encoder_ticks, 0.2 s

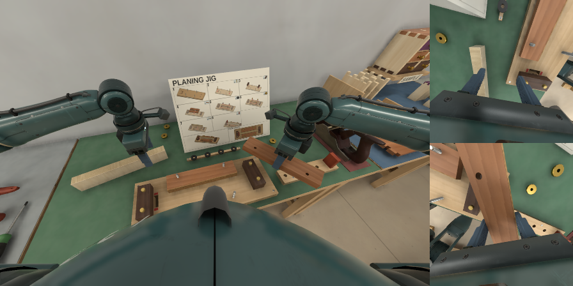R joints 77 57 -81 122 82 -91 12, 381 -216 118, 1 0 -100, 80 -60 1, 55. L joints 77 55 -78 120 83 -95 -12, 393 218 131, 1 1 -100, -96 -26 -1, 68. Torso joints 434. Base. Head 0 49. Camera 108 0 509, 66 0 -75, 0 -100 0
2924,2697,1121,3439,2982,1009,2179,55,2919,2679,1158,3410,2990,971,1916,68,434,0,0,2048,2048,2603

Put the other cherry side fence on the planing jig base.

2920,2634,1114,3504,2978,991,2189,45,2919,2679,1158,3410,2990,971,1916,68,434,0,0,2048,2048,2602
